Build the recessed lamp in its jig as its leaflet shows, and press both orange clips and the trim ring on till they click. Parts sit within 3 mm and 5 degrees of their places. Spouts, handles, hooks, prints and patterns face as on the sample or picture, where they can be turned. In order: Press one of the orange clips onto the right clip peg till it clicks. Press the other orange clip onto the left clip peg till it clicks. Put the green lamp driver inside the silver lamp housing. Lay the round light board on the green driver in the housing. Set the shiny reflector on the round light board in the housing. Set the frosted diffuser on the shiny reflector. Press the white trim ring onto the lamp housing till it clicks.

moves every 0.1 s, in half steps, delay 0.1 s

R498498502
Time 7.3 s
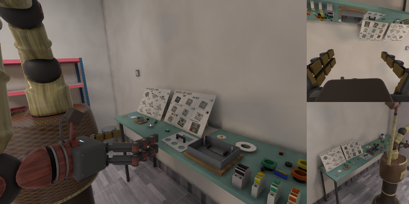C514 R483548341563519576422506563132e421440329

hold
R500496508498498500500
R503494516494494499500
R507492525487488498500
R509492535484484499500
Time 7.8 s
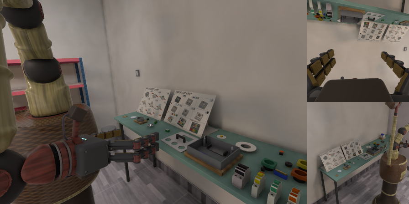C514 R484548344560521577420508559132e423438331

R510492543482480500500
R512490551477476498500
R511488557473470495500
R510486561468466494500
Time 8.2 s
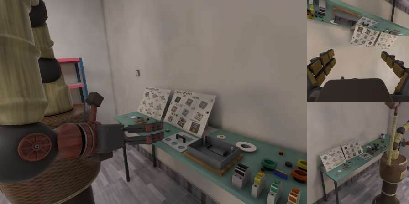C514 R487546353547533582412518543132e428431339

R509486566466464491500
R507484568461460489500
R503482569459456488500
R503480567458452484500
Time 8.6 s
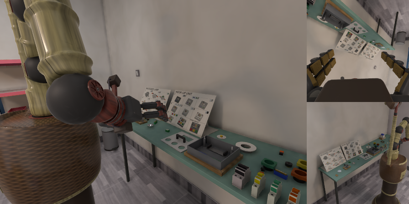C514 R489544367527553581406532510132e432420355

R503478565458448482500
R502476563455446478500
R504470560455444476500
R503466558456442474500
